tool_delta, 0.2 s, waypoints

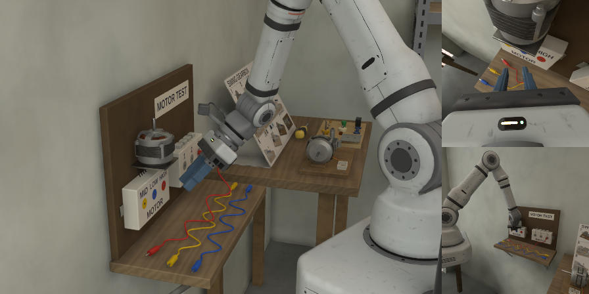R -77 477 1133, -68 70 -19, -27 1 96, 30. Base. Camera 619, 0 33 94, 100 1 0

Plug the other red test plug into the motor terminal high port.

R501462543511500489500 B500500500
